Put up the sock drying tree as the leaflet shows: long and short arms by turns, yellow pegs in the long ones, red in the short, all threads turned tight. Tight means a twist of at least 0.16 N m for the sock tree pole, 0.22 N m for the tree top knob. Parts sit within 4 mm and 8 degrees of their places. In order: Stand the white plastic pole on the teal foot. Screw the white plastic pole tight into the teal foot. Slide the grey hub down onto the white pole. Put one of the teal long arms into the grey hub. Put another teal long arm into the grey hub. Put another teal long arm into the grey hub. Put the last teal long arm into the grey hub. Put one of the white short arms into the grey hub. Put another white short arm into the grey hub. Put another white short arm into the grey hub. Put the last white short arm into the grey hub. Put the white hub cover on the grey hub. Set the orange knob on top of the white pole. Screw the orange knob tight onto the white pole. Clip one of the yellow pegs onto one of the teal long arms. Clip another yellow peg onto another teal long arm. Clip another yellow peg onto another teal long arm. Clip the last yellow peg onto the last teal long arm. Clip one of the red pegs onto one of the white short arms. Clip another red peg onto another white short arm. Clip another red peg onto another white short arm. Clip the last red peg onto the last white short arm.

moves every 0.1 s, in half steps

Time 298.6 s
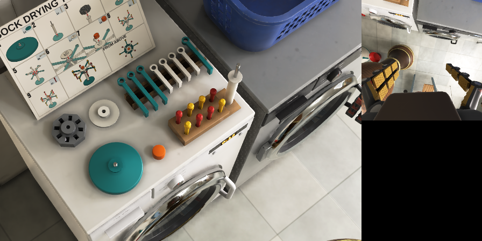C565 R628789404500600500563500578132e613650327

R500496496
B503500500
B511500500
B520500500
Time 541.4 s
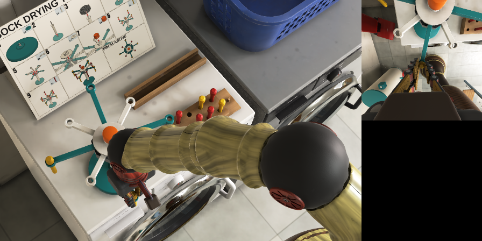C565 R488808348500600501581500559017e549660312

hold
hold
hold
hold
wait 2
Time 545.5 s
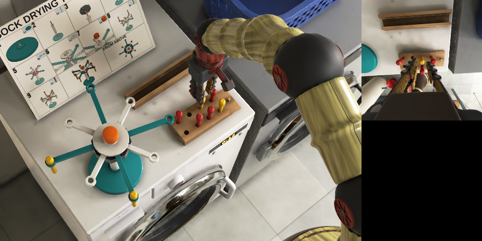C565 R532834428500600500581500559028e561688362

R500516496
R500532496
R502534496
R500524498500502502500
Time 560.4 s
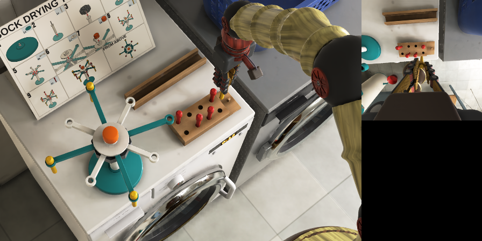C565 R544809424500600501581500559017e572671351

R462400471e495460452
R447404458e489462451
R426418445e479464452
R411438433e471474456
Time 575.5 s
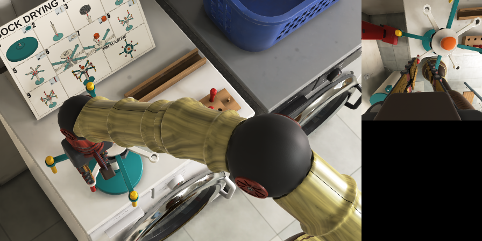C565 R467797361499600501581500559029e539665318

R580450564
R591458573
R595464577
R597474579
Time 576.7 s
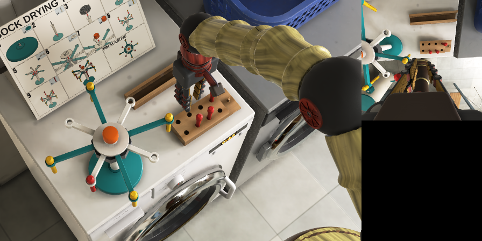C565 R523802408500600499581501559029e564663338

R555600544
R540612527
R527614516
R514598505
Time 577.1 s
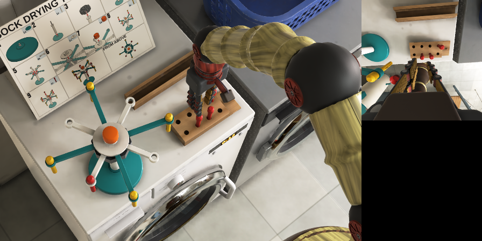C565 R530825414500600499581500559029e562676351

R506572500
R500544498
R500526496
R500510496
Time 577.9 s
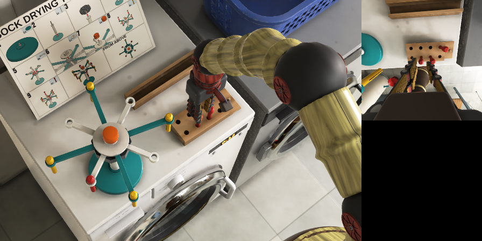C565 R531834414500600500581500559029e560683356

hold
R498496496
R498494494
hold
hold
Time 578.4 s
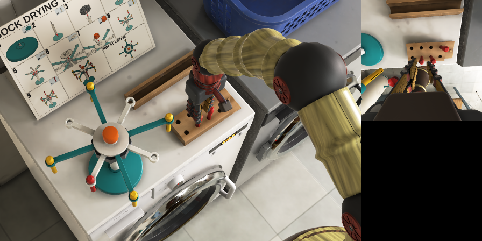C565 R530834414500600500581500559029e560683355

hold
R500516498
R500534498
R500538496
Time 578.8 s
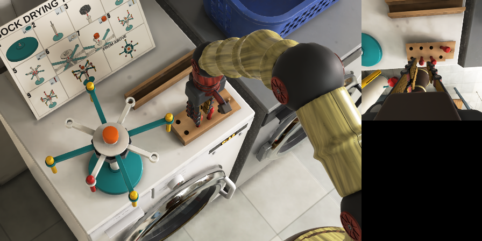C565 R530838414500600500581500559029e559686357

R500526498
R500510496
hold
hold
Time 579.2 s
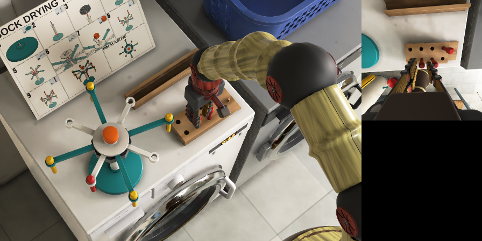C565 R530842414500600500581500559029e559688358

R500496498500500500485
hold
hold
hold
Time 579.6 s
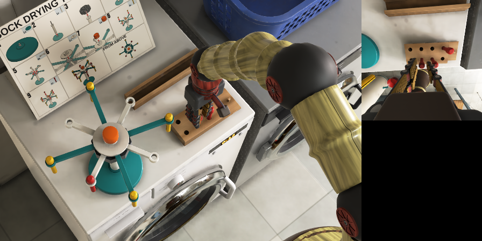C565 R530842414500600500581500559028e559688358

hold
hold
hold
hold
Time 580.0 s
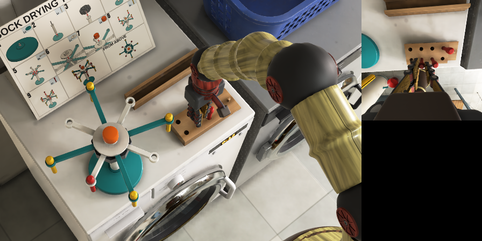C565 R530842414500600500581500559017e559688358

R500498496500500500495
hold
hold
hold
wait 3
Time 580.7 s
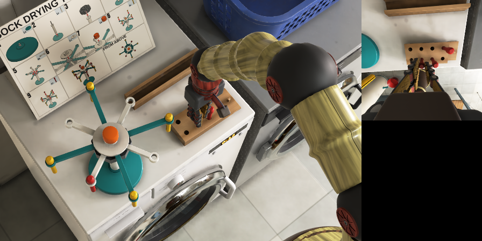C565 R530842414500600500581500559016e559688358

R500476498
R500450498
R500420498
R498404496
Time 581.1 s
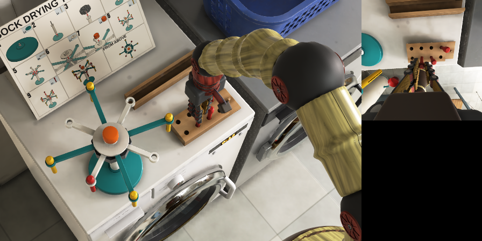C565 R530833414500600500581500559016e560682355

R492396497
R486398495
R474400494
R463402491
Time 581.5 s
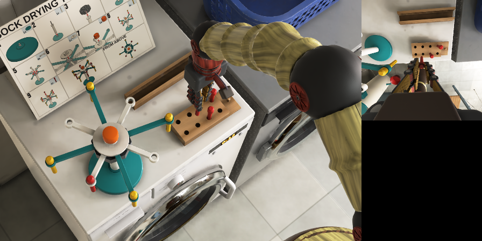C565 R527813413500600501581500559016e563670346

R445402484
R429402481
R411410478
R400424475
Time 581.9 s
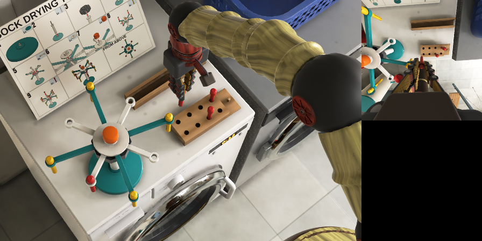C565 R516795411500600501581499559016e561663338

R390438472
R384448472
R382460470
R380472469
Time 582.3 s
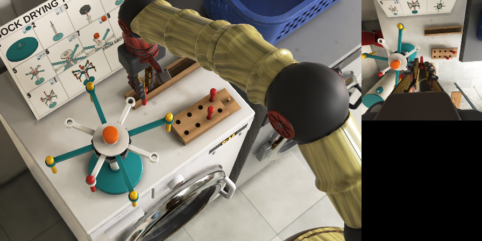C565 R489783404501600500581499559016e551664335

R380486469
R378498469
R380510469
R386516472
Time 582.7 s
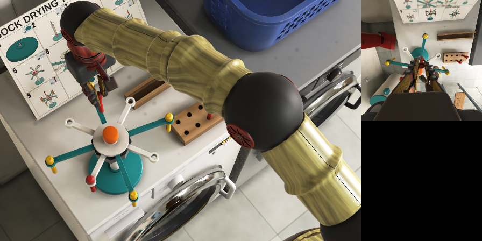C565 R464782398501600500581499559016e537671335

R408518475
R433518481
R463516489
R484512497
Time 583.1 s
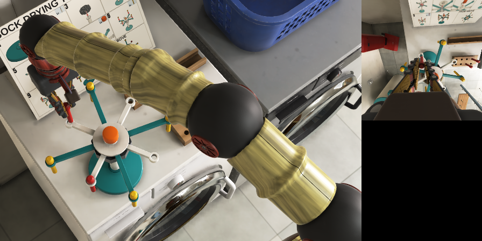C565 R447787394501600500581499559016e527679335

R498504500
hold
R502496500
hold
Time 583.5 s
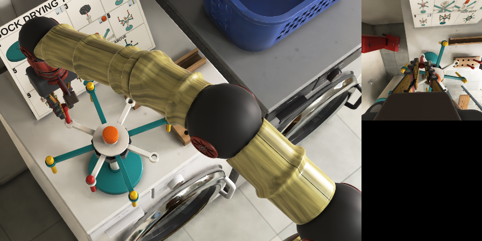C565 R447787394500600500581500559016e527680335

hold
R504500502
R506504502
R506506502
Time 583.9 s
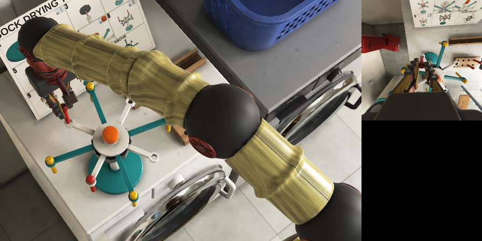C565 R446788394500600500581500559016e526681336

R506506500
R504506500
R504506498
R504504498
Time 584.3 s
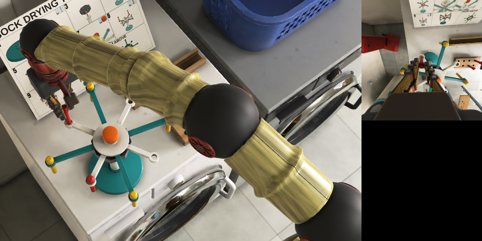C565 R447790394500600500581500559016e526681336

R504504500
R504502500
hold
hold
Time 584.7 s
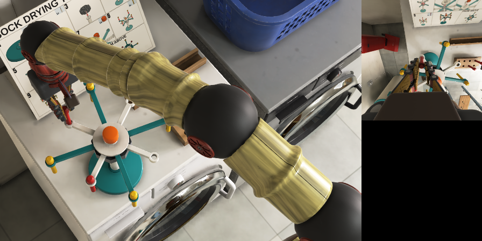C565 R447791394500600500581500559016e526682336

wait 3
R506496502
hold
Re496520504
hold
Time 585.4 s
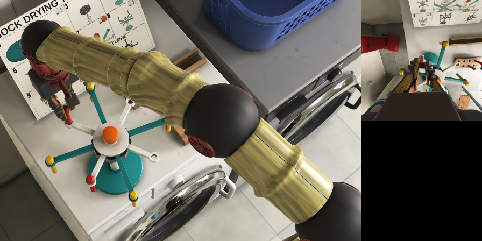C565 R447791394500600500581500559016e526682336

hold
R504520500
R504546500
R504568500
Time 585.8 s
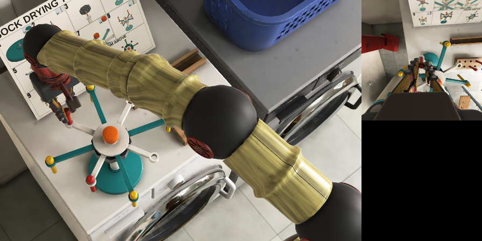C565 R447796394500600500581500559016e525684337

R504566500
R504552498
R504528498502500502512
R506508498
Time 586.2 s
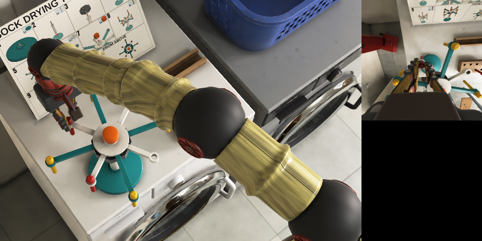C565 R447808394500600500581500559016e523689339

hold
hold
hold
hold
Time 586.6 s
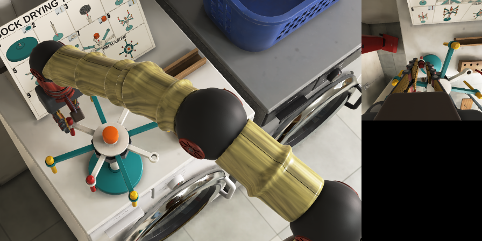C565 R447808394500600500581500559022e523689339

R502496500
hold
hold
hold
R504474500
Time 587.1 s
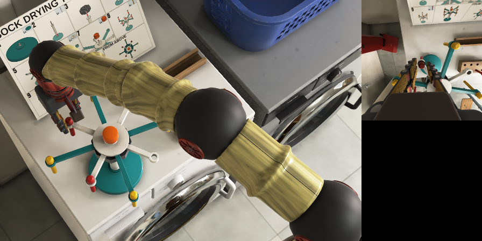C565 R447808394500600500581500559029e523689339

R508452503
R523434510
R547438517
R576456529
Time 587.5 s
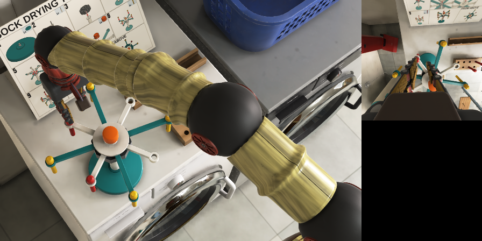C565 R453796397499600501581500559029e528682337

R601482541
R617508546
R619518551
R619526547
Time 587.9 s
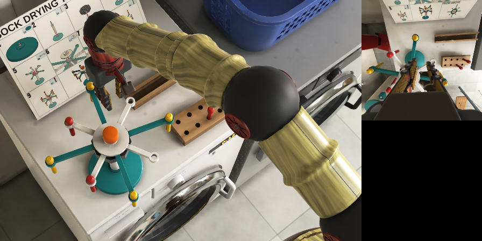C565 R477798407499600500581501559028e540676341

R619528547
R619532543
R619532541500500498500
R622536535
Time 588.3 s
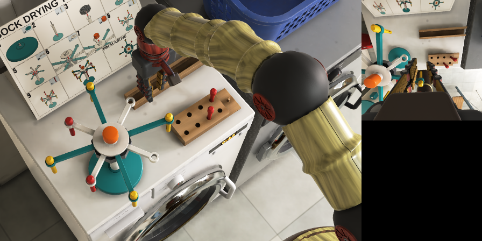C565 R498805415499600500581501559028e550675346

R620540531
R619548521
R616554510
R608564502
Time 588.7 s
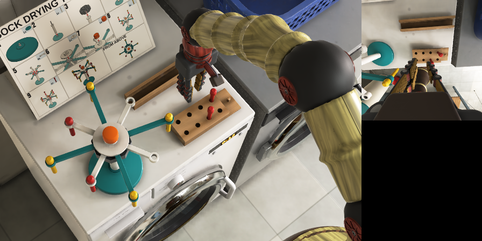C565 R526817421499600500581501559029e560676352

R595572495
R569572493
R540562495
R516544497
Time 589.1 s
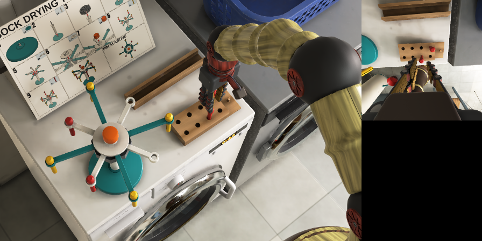C565 R539832421500600500581500559029e565682357

R504528496
R500510496
hold
hold
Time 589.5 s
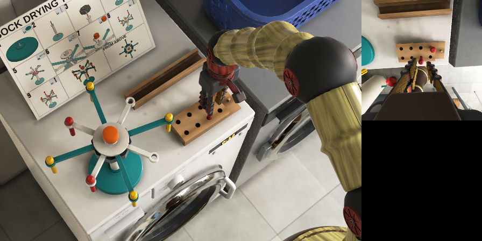C565 R539834420500600500581500559028e565684359

hold
R500496498
hold
R498496498
R496496496
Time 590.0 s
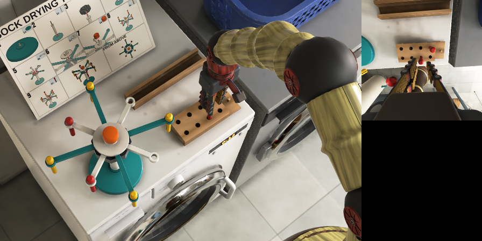C565 R539834420500600500581500559029e565684359

hold
hold
hold
R500516496
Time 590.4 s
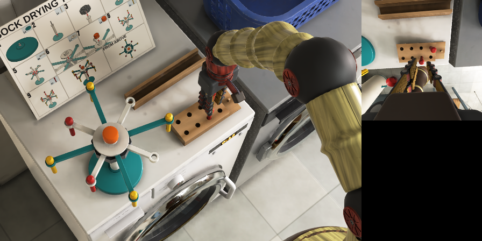C565 R538834420500600500581500559029e565684359

R500534496
R500538496
R500524498
R500510496
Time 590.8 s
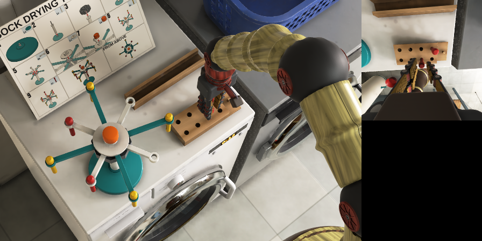C565 R538841420500600500581500559028e563689361

hold
hold
R500496498500500502485
hold
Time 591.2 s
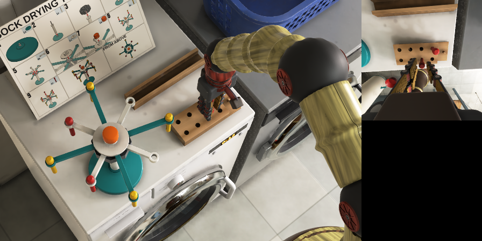C565 R538842420500600500581500559029e563689362

R502496498500500500500
hold
R500496496
hold
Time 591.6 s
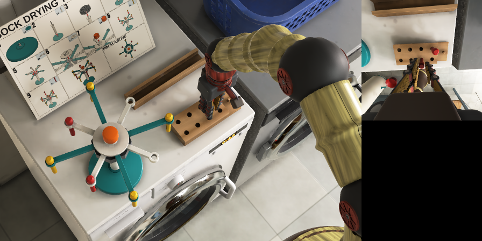C565 R538842420500600500581500559017e564689362

hold
hold
R500496498500500500495
hold
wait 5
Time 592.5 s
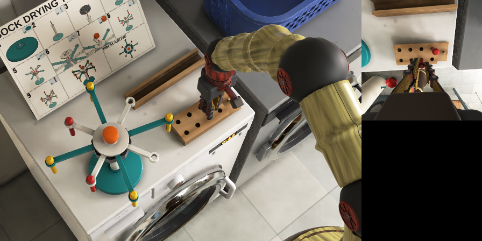C565 R538842420500600500581500559017e563689362

hold
hold
hold
R500472498
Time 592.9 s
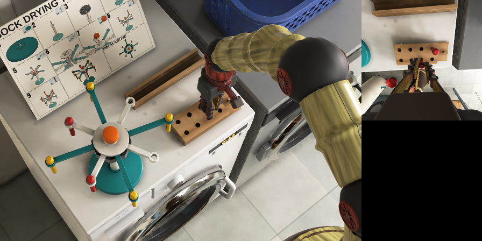C565 R538842420500600500581500559016e563689362

R500446496
R498416496
R495402488
R483392479
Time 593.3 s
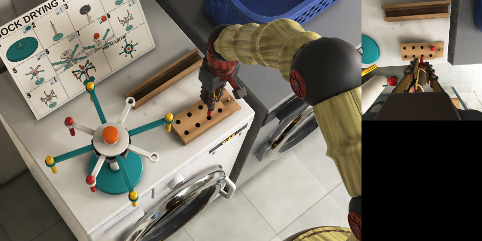C565 R537824419500600501581500559016e566679355

R472394464
R460394449
R448394436
R441398426
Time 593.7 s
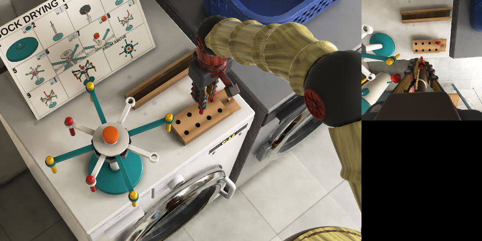C565 R529803408500600501581500559016e566665341

R435406421
R432418415
R426432407
R421452400
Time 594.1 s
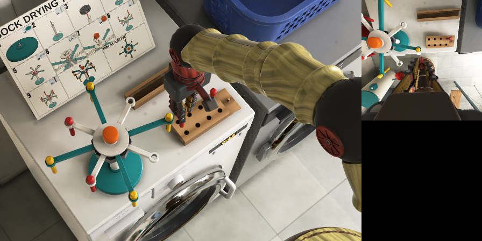C565 R514787391500600501581499559016e566656326

R419472400
R430490413
R445500432
R467506456
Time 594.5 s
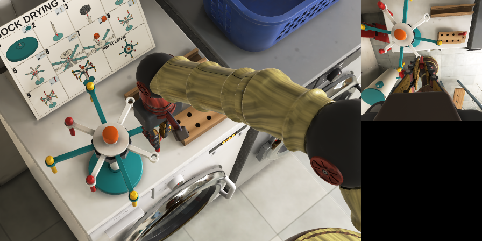C565 R500786374500600500581499559016e562653317

R486510477
R499508492
Re498512500
hold
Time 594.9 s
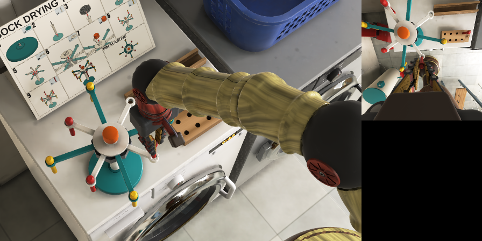C565 R499788372500600500581500559016e561654317

hold
R502498498
R502502500
R502504500
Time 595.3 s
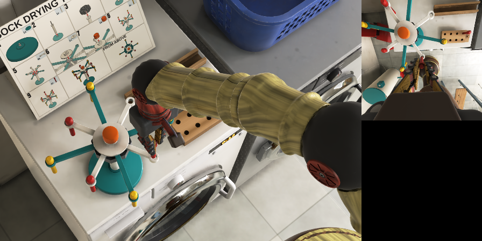C565 R499788372500600500581500559016e561654317

R502506500
R502506500
R504506500
R504504500
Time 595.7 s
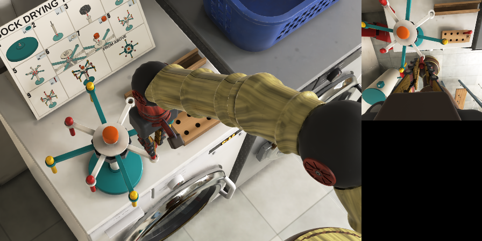C565 R499790373500600500581500559016e560655318

R502504500
R502506498
hold
hold
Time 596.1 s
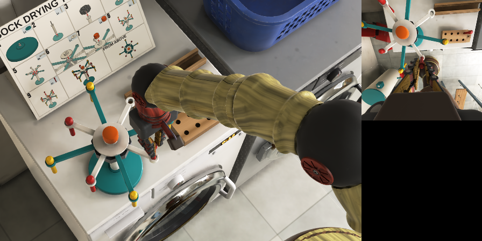C565 R499791373500600500581500559016e559656318

hold
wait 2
R504498500
R506498500
hold
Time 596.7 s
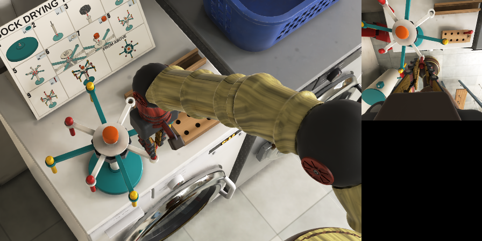C565 R499791373500600500581500559016e560656318

hold
hold
R502520500
R502546500
R504566498
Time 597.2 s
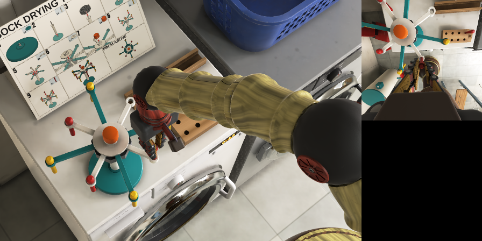C565 R499796373500600499581500559016e558658320

R502568500
R502550500
R504530498502500500512
R504510498
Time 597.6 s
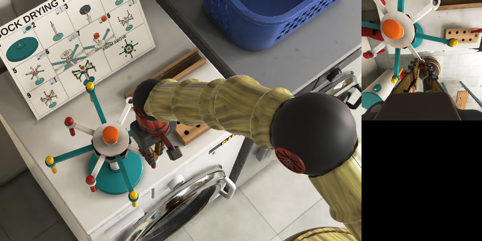C565 R499807373500600500581500559016e553663324

hold
hold
hold
hold
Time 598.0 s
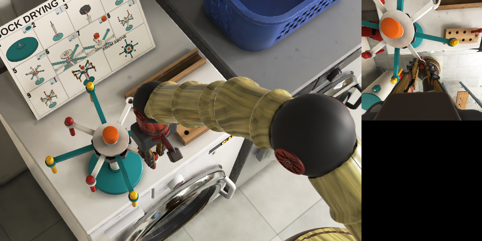C565 R499808373500600500581500559026e553663324

hold
hold
hold
hold
R504478500
